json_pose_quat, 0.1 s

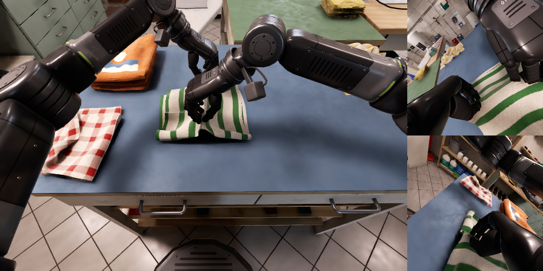R 439 1 933, 0 0 -100, 7 100 0, 0, tips 16 42 122, 21 56 125, 4 55 124, -12 52 122, -28 54 109. L 595 0 932, 0 0 -100, -4 100 0, 0, tips 17 -42 123, 22 -57 125, 4 -55 124, -12 -52 122, -28 -54 109. Base. Head 0 49. Camera 123 -1 1304, 58 0 -82, 0 -100 0
{"right": {"position": [0.439, 0.001, 0.933], "rotation": [0.002, -0.036, -0.999, -0.002], "gripper": 0.000, "thumb": [0.016, 0.042, 0.122], "index": [0.021, 0.056, 0.125], "middle": [0.004, 0.055, 0.124], "ring": [-0.012, 0.052, 0.122], "little": [-0.028, 0.054, 0.109]}, "left": {"position": [0.595, 0.000, 0.932], "rotation": [0.001, -0.018, 1.000, 0.002], "gripper": 0.000, "thumb": [0.017, -0.042, 0.123], "index": [0.022, -0.057, 0.125], "middle": [0.004, -0.055, 0.124], "ring": [-0.012, -0.052, 0.122], "little": [-0.028, -0.054, 0.109]}, "base": [0.000, 0.000, 0.000], "head": [-0.001, 0.848]}

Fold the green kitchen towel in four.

{"right": {"position": [0.438, 0.000, 0.947], "thumb": [0.016, 0.047, 0.120], "index": [0.021, 0.051, 0.123], "middle": [0.004, 0.054, 0.124], "little": [-0.028, 0.055, 0.109]}, "left": {"position": [0.595, 0.000, 0.946], "thumb": [0.017, -0.049, 0.120], "index": [0.021, -0.050, 0.123], "middle": [0.004, -0.054, 0.124]}, "head": [-0.001, 0.846]}
